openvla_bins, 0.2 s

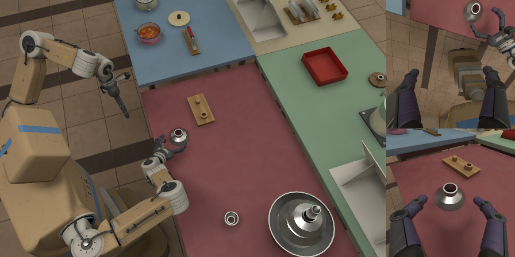R -92 55 1500, 35 -48 81, 93 31 -21, 94, tips 0 -56 146, 0 55 147. L -308 -105 1312, 5 48 88, 58 70 -42, 126, tips 0 75 146, 0 -74 147. Base. Camera 2153, -3 -49 -87

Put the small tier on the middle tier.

129 126 131 128 128 128 186 128 132 128 128 125 128 128 128 128 128 128 128 255 128 128 128 128 128 128 128 128 128
